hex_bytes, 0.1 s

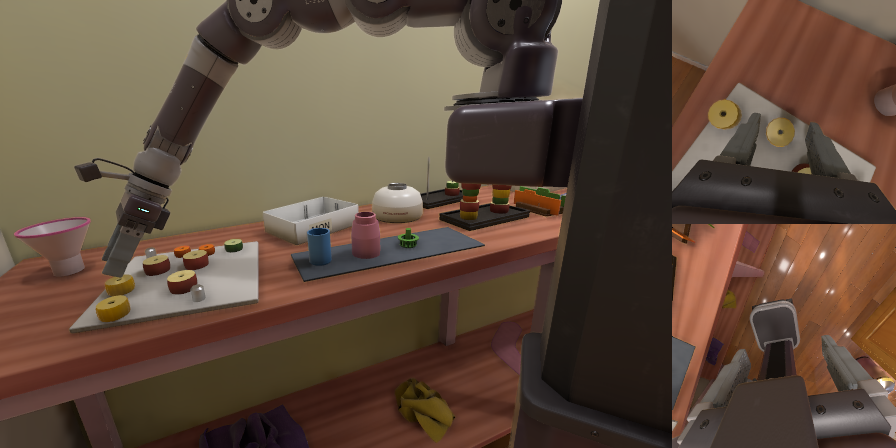R 622 33 551, 0 100 0, 87 0 -49, 94. L -392 215 506, -45 84 -31, -58 0 82, 59. Base. Camera 1141, -2 31 95, 100 5 0

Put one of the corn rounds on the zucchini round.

8008008008008008000007CC8008558008008005FA800800800
